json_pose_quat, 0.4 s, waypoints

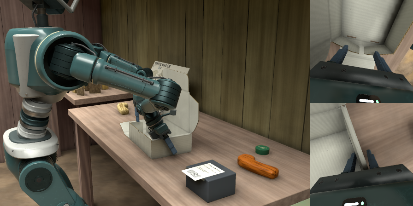R 456 -156 25, 40 -32 -86, -21 -94 26, 32. L 483 123 85, 1 -1 -100, -100 9 -1, 77. Base. Camera -193 -1217 543, 46 85 -25, 88 -48 -1
{"right": {"position": [0.456, -0.156, 0.025], "rotation": [0.151, 0.961, -0.077, 0.218], "gripper": 0.032}, "left": {"position": [0.483, 0.123, 0.085], "rotation": [0.001, 0.674, -0.739, 0.008], "gripper": 0.077}, "base": [0.000, 0.000, 0.000]}

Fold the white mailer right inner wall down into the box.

{"right": {"position": [0.460, -0.157, 0.023], "rotation": [0.155, 0.958, -0.077, 0.230], "gripper": 0.030}, "left": {"position": [0.482, 0.127, 0.071], "rotation": [0.000, 0.675, -0.738, 0.002], "gripper": 0.076}}
